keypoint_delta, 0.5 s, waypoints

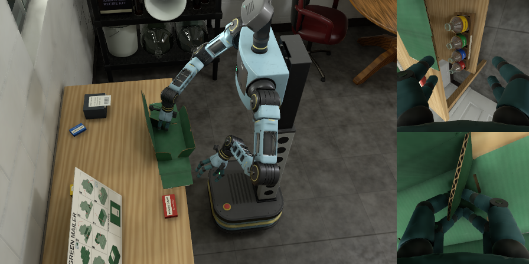R -171 1594 1345, -19 98 -8, 15 11 98, 0, tips 19 -9 129, 19 4 128, -19 5 129, -19 -5 130. L 52 1604 1060, -53 82 -22, 82 56 13, 89, tips 19 53 131, 19 -52 131, -19 -52 131, -19 52 131. Base. Camera 2395, 0 77 64, 100 -1 0

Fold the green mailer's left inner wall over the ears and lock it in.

R499508500502500500501500500t500517491i500477486m500473481r500528481 L519595489452489499472451505t500500500i500499500m500500500r500500500 B500500500
